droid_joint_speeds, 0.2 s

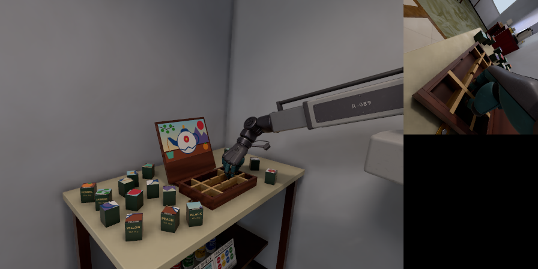R joints -23 71 111 39 -67 -112, 544 319 20, 21 5 -98, -43 90 -5, 3, tips 15 37 122, 23 55 121, 5 54 122, -8 28 65, -17 31 57. Torso joints 690. Base. Camera -200 778 390, 90 -38 -22, -38 -92 4

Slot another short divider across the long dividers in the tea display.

[0.00, 0.01, 0.000, 0.00, -0.01, 0.00, 0.98, -0.010, -0.103, 0.048, 0.014, 0.049, 0.020, 0.007, 0.044, 0.021, 0.001, -0.001, 0.009, 0.000, 0.000, -0.007, 0.000, 0.000, 0.000, 0.00]
